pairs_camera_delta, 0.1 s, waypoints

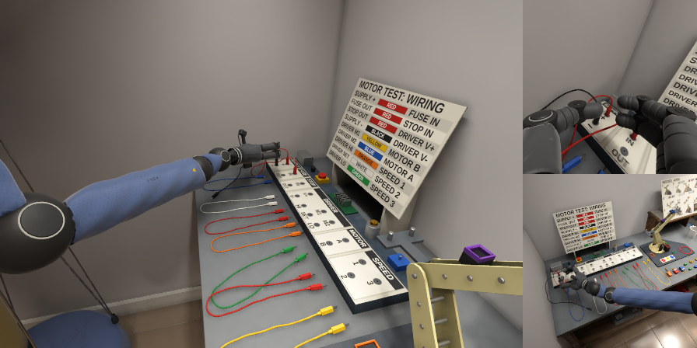R 36 -99 1051, 65 -20 73, 76 6 -65, 19, tips 0 -21 158, 15 20 160, -15 20 160. Base. Camera 538, 0 -88 -47

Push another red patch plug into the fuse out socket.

position x=+5 y=+17 z=-38 rotation rx=-27.0 ry=-3.6 rz=-11.1 grip=+1 thumb thumb_x=+0 thumb_y=+0 thumb_z=+0 index index_x=+0 index_y=+0 index_z=+0 middle middle_x=+0 middle_y=+1 middle_z=+0 | base forward=+0 left=+0 turn_left=+0.0
